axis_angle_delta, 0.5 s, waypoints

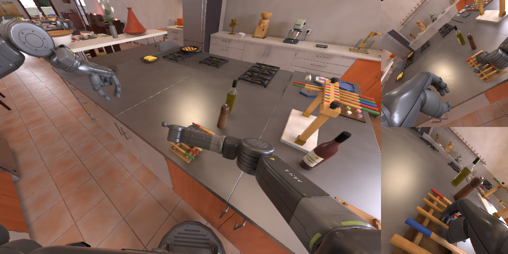R 554 24 31, 16 -11 -98, 81 -56 19, 13, tips 15 33 124, 23 61 126, 7 61 125, -9 40 65, -21 39 59. L 481 334 346, 0 0 -100, -86 50 0, 19, tips 15 -29 124, 24 -64 125, 6 -64 125, -10 -40 66, -21 -39 59. Base. Head 4 45. Camera 74 8 606, 70 4 -71, 6 -100 0

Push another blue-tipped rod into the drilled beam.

right position: 0.0 0.0 0.0; gripper: 0.0; thumb: 0.1 1.0 -0.2; index: -0.1 -0.7 -0.2; middle: 0.0 -0.6 -0.2; ring: 0.0 0.0 0.0; little: 0.1 0.0 -0.1
left position: 0.0 0.0 0.0; rotation: -0.50 -0.86 0.04 0.1; gripper: 1.9; thumb: 0.0 0.0 0.0; index: 0.0 0.0 0.0; middle: 0.0 0.0 0.0; ring: 0.0 0.0 0.0; little: 0.0 0.0 0.0
head: -0.1 0.0
